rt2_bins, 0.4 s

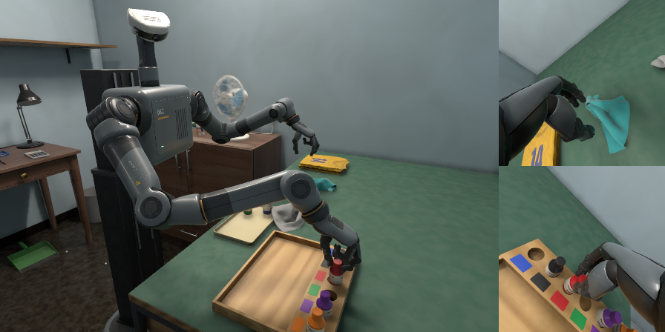R 710 -217 83, 0 0 -100, 100 4 0, 13, tips 17 31 124, 25 59 124, 6 62 125, -14 43 57. L 521 417 170, 0 0 -100, -100 0 0, 50, tips 17 -13 123, 27 -80 125, 6 -80 124, -13 -40 66. Base. Camera 706 -849 536, -32 89 -33, 94 33 0

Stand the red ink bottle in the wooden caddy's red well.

0 128 128 123 128 128 128 255 128 128 128 128 128 128 128 128 128 128 128 128 127 128 128 128 128 128 120 128 128 128 128 128 128 128 128 128 128 128 128 128 128 128
